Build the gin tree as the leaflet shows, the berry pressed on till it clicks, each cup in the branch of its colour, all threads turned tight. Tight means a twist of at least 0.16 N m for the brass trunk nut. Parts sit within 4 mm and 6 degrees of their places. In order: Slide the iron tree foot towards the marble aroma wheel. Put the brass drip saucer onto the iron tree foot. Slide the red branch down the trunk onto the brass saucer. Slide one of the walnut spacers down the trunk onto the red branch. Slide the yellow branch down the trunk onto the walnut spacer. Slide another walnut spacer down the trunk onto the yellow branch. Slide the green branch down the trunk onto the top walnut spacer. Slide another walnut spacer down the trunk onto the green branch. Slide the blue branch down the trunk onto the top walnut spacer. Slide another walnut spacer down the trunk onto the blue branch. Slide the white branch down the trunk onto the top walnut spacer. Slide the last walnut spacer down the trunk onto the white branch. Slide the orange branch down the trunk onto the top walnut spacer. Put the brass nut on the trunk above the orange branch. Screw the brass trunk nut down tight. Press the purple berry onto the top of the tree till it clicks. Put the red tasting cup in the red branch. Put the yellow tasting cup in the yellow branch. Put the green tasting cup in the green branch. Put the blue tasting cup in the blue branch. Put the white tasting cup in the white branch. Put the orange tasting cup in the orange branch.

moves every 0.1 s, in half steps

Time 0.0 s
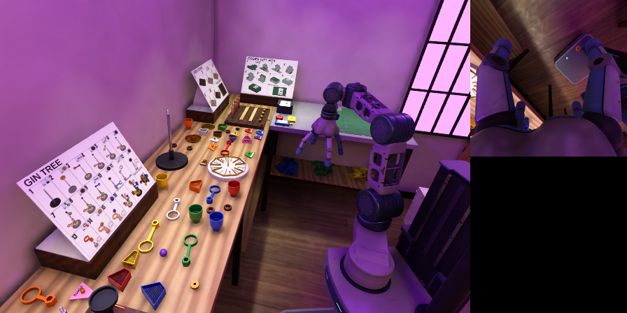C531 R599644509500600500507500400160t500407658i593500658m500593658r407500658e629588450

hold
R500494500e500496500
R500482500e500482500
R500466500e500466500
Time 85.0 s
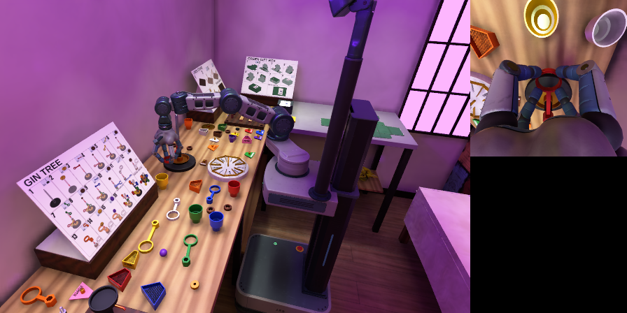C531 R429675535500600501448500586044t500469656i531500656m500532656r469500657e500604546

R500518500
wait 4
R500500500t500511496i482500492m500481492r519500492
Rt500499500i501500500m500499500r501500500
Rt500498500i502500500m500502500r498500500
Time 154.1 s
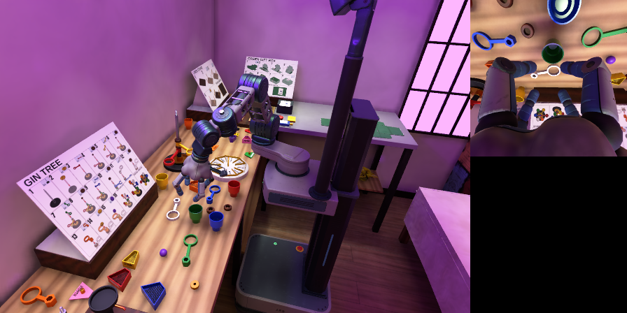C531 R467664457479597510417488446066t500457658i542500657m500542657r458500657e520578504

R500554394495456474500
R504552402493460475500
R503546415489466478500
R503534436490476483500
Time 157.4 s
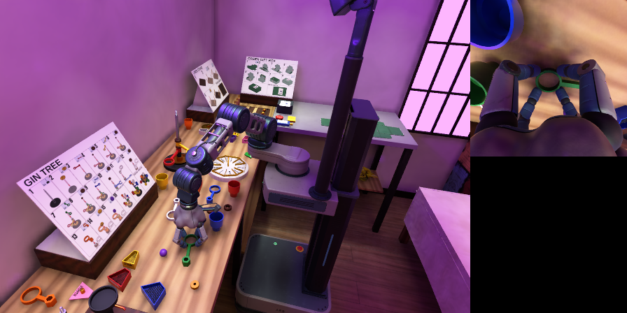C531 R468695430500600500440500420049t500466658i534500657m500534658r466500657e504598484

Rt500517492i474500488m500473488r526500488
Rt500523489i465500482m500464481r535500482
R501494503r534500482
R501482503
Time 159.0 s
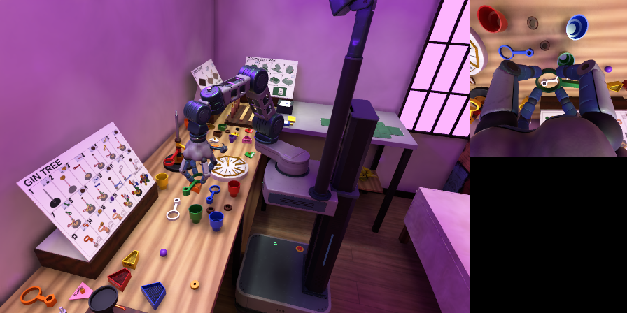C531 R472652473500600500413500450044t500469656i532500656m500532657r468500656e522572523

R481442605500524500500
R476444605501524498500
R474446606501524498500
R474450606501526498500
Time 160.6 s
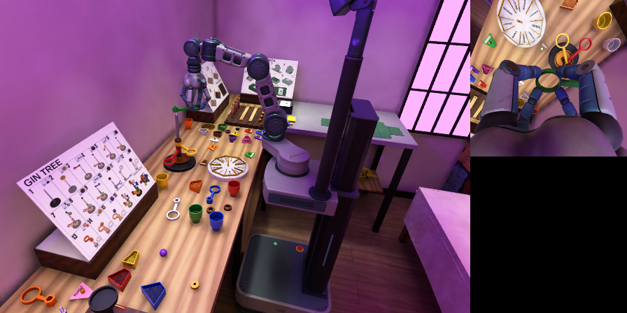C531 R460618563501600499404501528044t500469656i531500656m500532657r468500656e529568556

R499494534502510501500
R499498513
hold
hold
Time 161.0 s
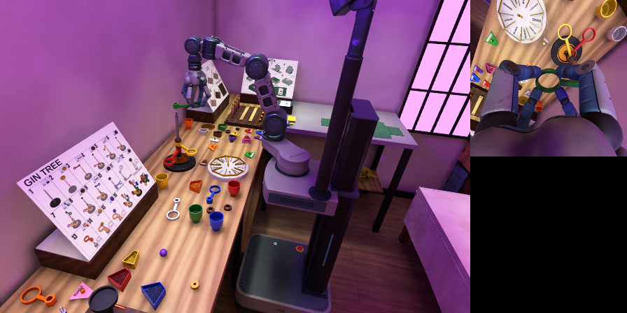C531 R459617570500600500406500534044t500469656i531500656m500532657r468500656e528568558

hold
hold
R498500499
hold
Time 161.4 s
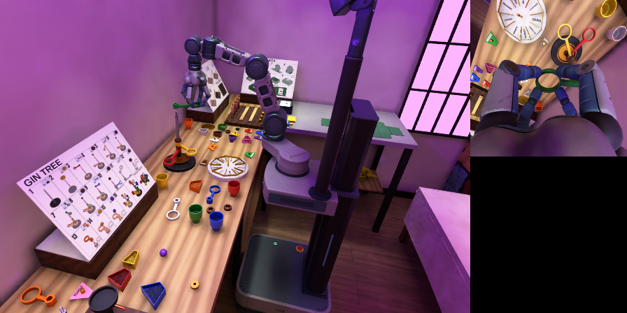C531 R459617570500600500406500534044t500469656i531500656m500532657r468500656e528568558

hold
hold
R501508498500506500500e502504505
R501520498500510500500
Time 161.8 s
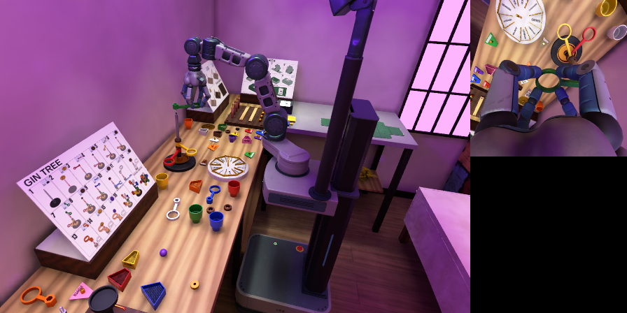C531 R459618570500600500407500537044t500469656i531500656m500532657r468500656e528569558

R501534498499508502500
R501542498i466501482r534501482
R500536500500502500500
R500526500
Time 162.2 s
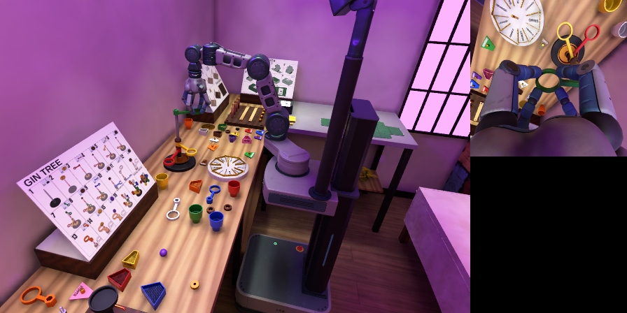C531 R459626570500600500408500540044t500469656i531500656m500532657r468500656e530569558

R498522499
R501518498
R500510500
hold
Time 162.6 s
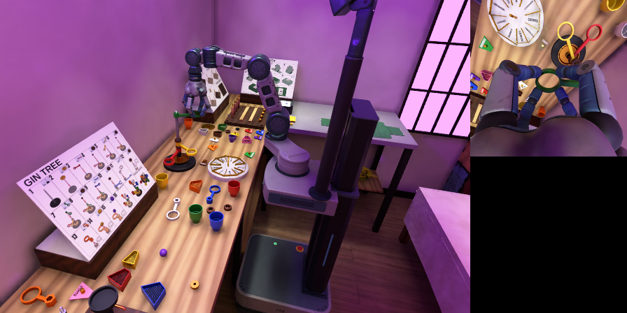C531 R459629569500600500408500540044t500469656i531500656m500532656r468500656e530569558

hold
hold
R498514499
R498530499
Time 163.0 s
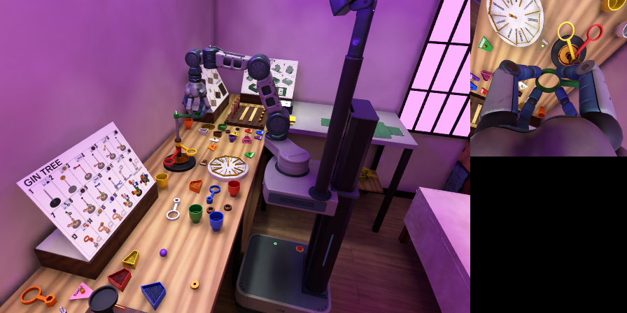C531 R459631569500600500408500540044t500469656i531500656m500532656r468500656e530569559

R498548499
R498562499
R498568499
R497568501
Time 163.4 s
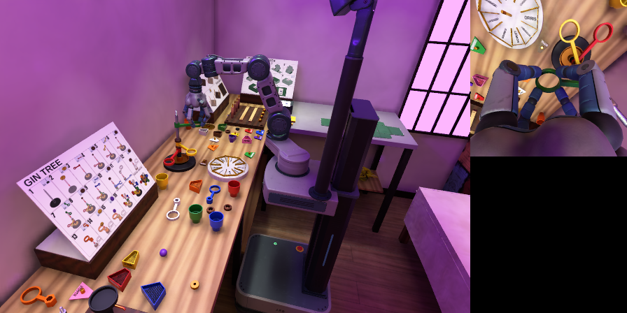C531 R459644569500600500408500540044t500469656i531500656m500532656r468500656e530570559

R497566501
R498564499
R498550499500500500500
R498534499
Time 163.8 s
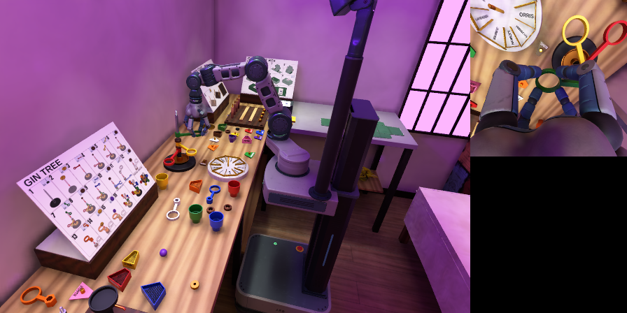C531 R459656569500600500408500539044t500469656i531500656m500532656r468500656e528571560

R498520499
R498514499t500519492i467501482m499465480r534501481
R498508499
hold
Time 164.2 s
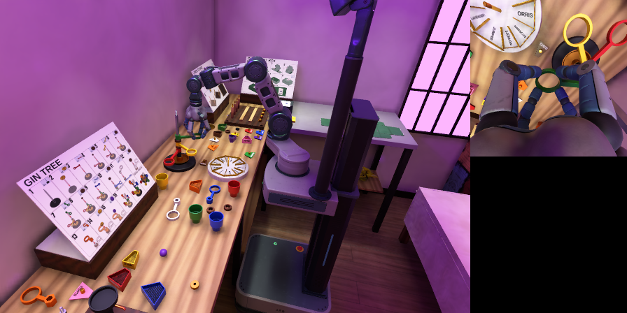C531 R459659569500600500408500539044t500469656i531500656m500532656r468500656e527572560

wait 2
Rt500510496i482501492m500481492r518501492
Rt500501500i501500500m500501500r501500500
Rt500498500i502500500m500502500r498500500
Rt500496500i504500500m500504500r496500500
Rt500492500i507500500m500507500r493500500
R500500500t500491501i508500501m500508501r492500501
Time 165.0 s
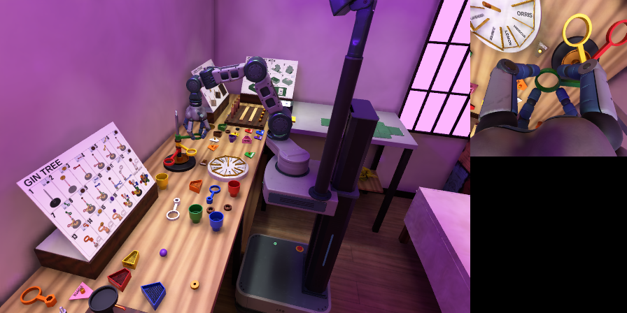C531 R459659569500600500408500539051t500465656i535500656m500535656r464500657e527572560

Rt500494501
hold
R502490501r499500500
R502474501i501500500
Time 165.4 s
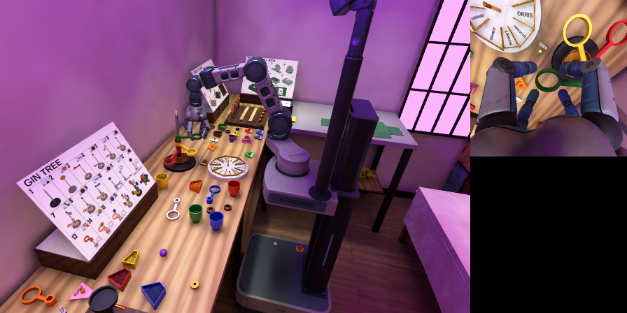C531 R459658569500600500408500539065t500458657i541500657m500542657r458500658e527572560

R510460517507498505500
R526452547517494511500
R542460576525490517500
R551482597530488521500
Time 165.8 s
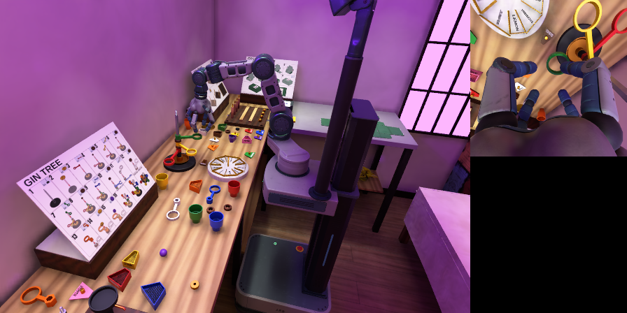C531 R462650576494600508407492536065t500458657i542500657m500542657r458500657e537568559

R551504608531486519500
R548520613531484515500e562498517
R547530612528486511500
R547538610524490510500
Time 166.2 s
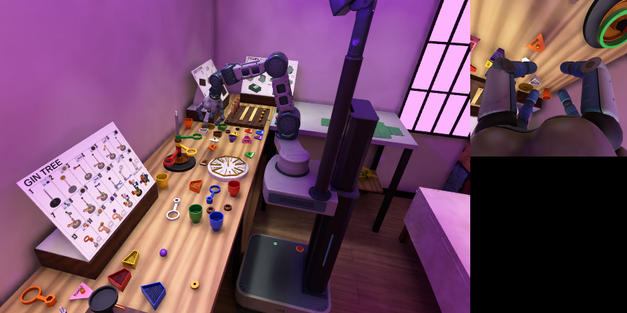C531 R474652602479593529406472521066t500458657i542500657m500542657r458500657e551567563

R544542607521492511500
R547544606521494511500
R549544607519496512500
R548546604519496512500
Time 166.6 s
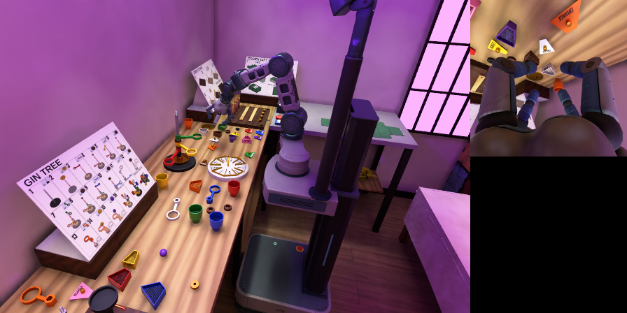C531 R482660623471587540408464513066t500458657i542500657m500542657r458500657e556568568

R547546606519496512500
R549546607519496512500
R549546602519496512500
R546544597518496509500e514536556
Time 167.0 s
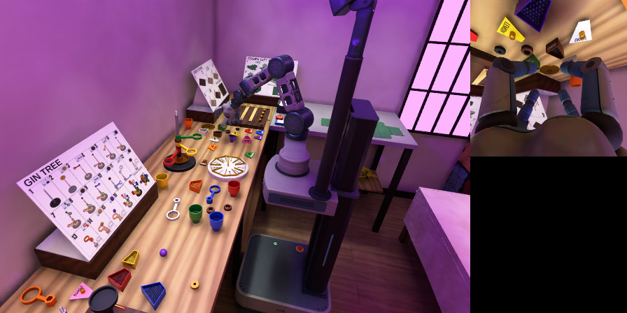C531 R493670648463577551411455503066t500458657i542500657m500542657r458500657e557572578

R538536581516498509500
R526526556510500508500
R513516531507500505500
R505506513
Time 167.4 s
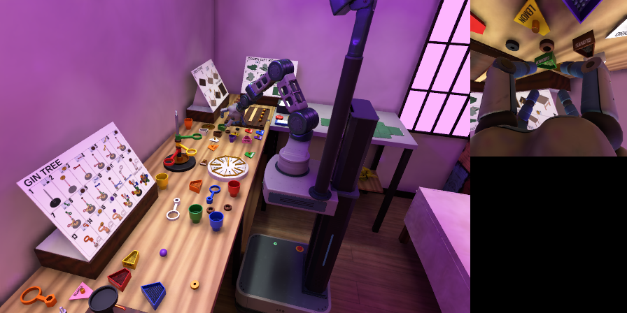C531 R499676661459571557413451499066t500458657i542500657m500542657r458500657e559578586

hold
R500500500
hold
hold
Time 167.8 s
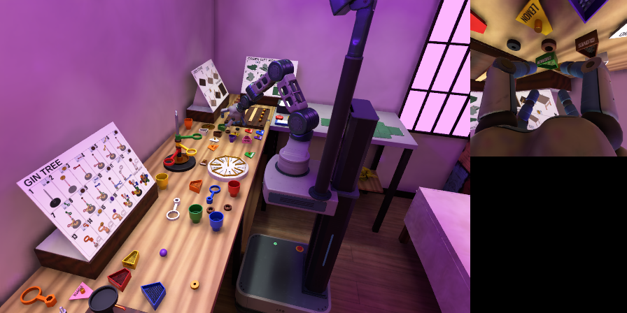C531 R499676661459571557413450499066t500458657i542500657m500542657r458500657e559578586

hold
R497508503t500502499i497500499m500496499r504500499
R495522507t500506499i492500498m500491498r509500498
R490540513t500502500i498500500m500497500r503500500
R487552516t500499501i502500501m500502501r498500501
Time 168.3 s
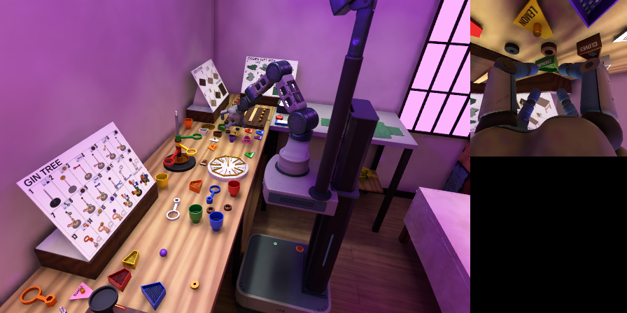C531 R498681663459571557413450499056t500462657i537500656m500537656r463500656e557581589

R488552512
R492544510
R496530505t500499500r498500500
R499520502m500501500
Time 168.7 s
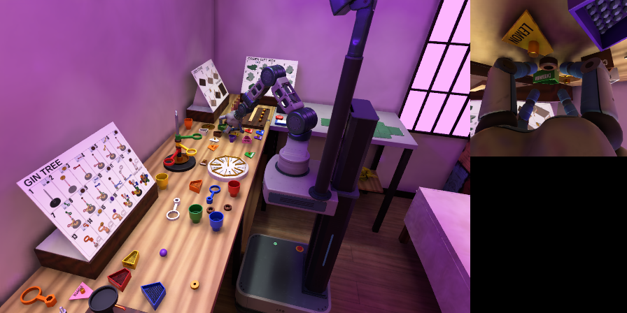C531 R496690665459571557413450499063t500459658i541500657m500541658r459500657e552587594

R500508500
hold
hold
Rt500504500i496500500m500494500r505500500
hold
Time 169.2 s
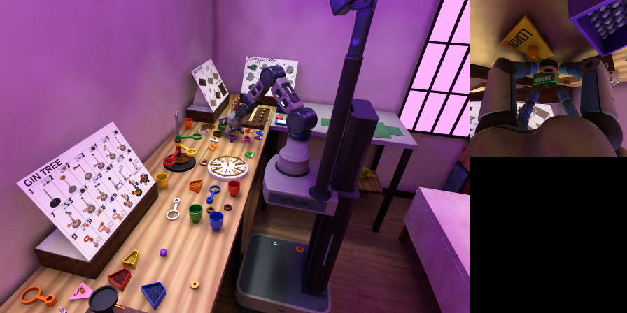C531 R496691665459571557413450499059t500461657i539500657m500539658r460500657e552588594

Rt500504500
Rt500504500i496500500m500496499r505500500
Rt500504499i494500499m500493498r507500498
Rt500513495i480500492m500478491r521500492
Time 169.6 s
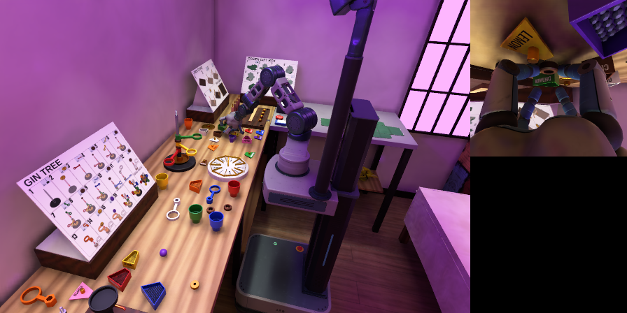C531 R496691665459571557413450499049t500465657i535500657m500534657r466500657e551588594

Rt500516494i476500490m500475490r524500490
Rt500513495i480500492m500482492r517500493
R500494500t500511496i484500494m500494498r506500498
R500482500t500508498i488500496m500505503r495500503
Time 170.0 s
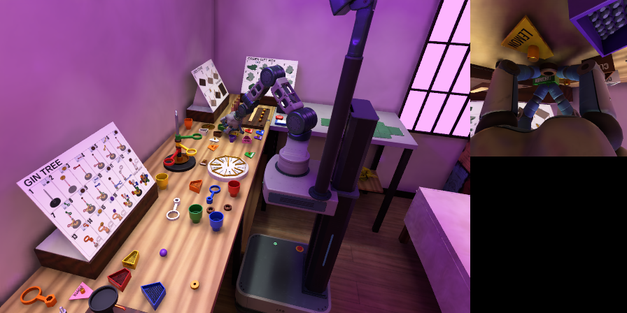C531 R496690665459571557413450499025t500468656i531500656m500512649r486500649e552588594

R498462495499498502500t500505499i492500498m500510505r490500505
R495436485497496501500t500503500i495500499m500512506r488500505
R489424465496494500500t500502500i497500499m500511504r489500504
R480422438493488501500t500501500i498500500m500508503r492500503
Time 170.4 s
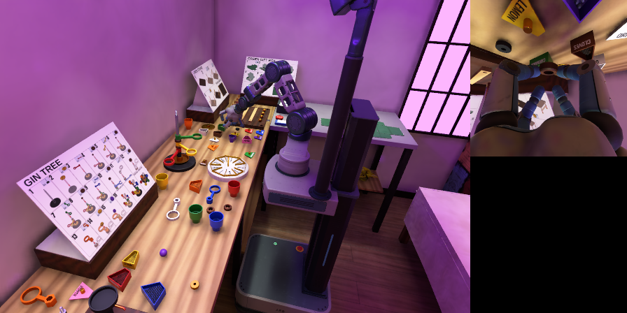C531 R495679662457571555414450497037t500467657i532500656m500523654r475500654e556580589

R473428418490482502500t500501500i499500500m500506502r494500502
R470430410490480502500t500501500i499500500m500504502r495500502e543462444
R468432409490480502500m500503501
R466432410492482503500t500501500i499500500
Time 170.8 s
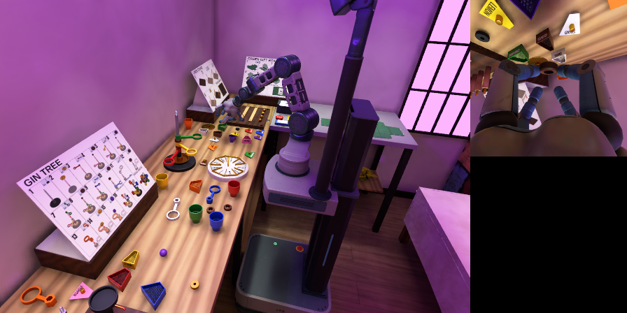C531 R488662641448574543416447488044t500466657i534500657m500529656r469500657e564571577

R461430412494482504500m500502500
R458430413495484502500t500500499r499500500
R456426417498484499500i499500500
R451426419501484498500r499500500
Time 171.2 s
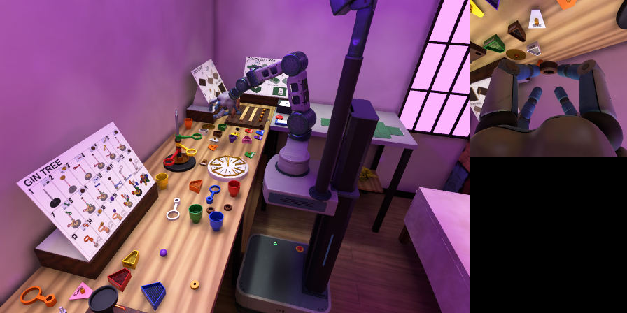C531 R479647623442574535418446480046t500466657i534500657m500531656r468500657e570566567

R447426424503486499500t500503499i495500498m500496499r503500498
R444424425505488498500t500507498i490500496m500491497r509500497
R443422429506488496500t500510497i484500494m500486495r514500495
R440422430507490494500
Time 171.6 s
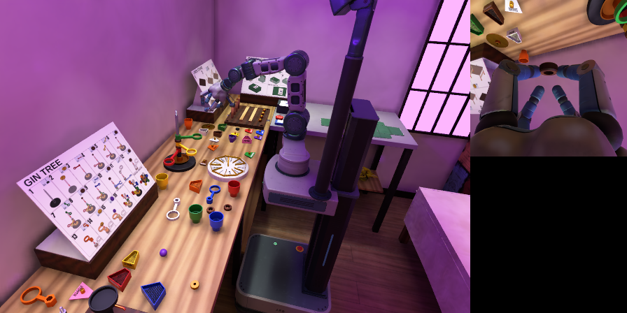C531 R468631607441574533419449470034t500468656i532500656m500521653r477500653e571563561

R438424431509490495500t500508498i487500496m500494498r506500498
R437428428508488497500t500505499i492500497m500502501r498500501
R434436425508486497500t500503500i495500499m500507503r493500503
R433444420505486498500t500502500i497500499m500508503r492500503
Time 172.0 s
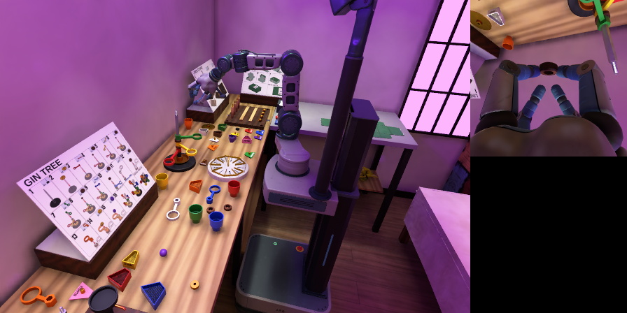C531 R454616592440574531421453460036t500467657i532500657m500522654r477500654e565563559

R430456417504484500500t500501500i498499500m500508503r492500503
R429466414504482502500i499499500m500506502r494500502
R430482413501480503500t500501500i499499500m500505502r495500502
R434496414500478506500i499499499
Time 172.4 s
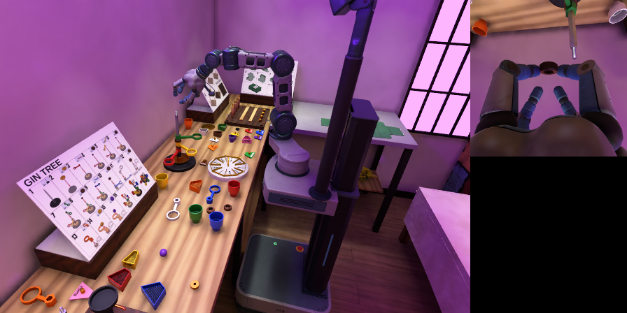C531 R439611573436573524428453449043t500467657i534500657m500529656r469500657e553564556

R447506430500480506500t500500499m500503501r497500501
R465508453500486506500i500500499
R481506473498492504500t500500499
R492502488t500502500i498500499m500499499r501500499
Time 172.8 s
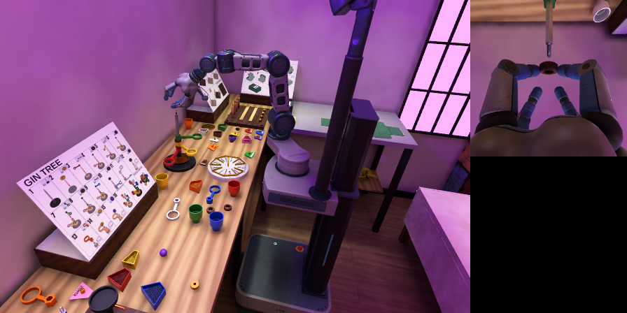C531 R432612564432571518434451443046t500466657i534500657m500531657r468500657e548564554

R499500497499498502500t500505499i492500498m500494498r506500498
Rt500508498i487500496m500489496r511500496
Rt500508498i486500496m500489496r511500496
R500502500t500505499i492500498m500496499r504500499
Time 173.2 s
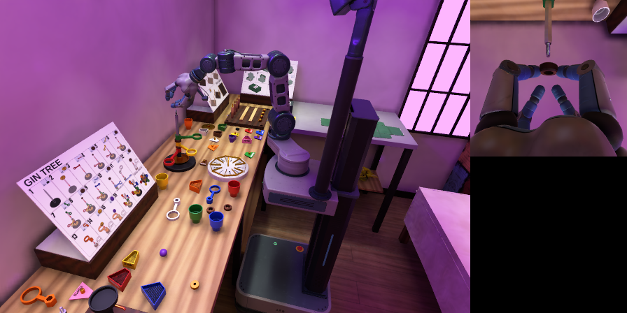C531 R432612564431570517435450443034t500468657i532500656m500521653r477500654e549564555

R504512502499500497500t500503499i495500499m500503501r497500501
R508522501497500497500t500502499i497499499m500507502r493500502
R506538500t500501499i498499499m500507502r493500502
R503548499t500501500i499499500m500506502r494500502e498510504
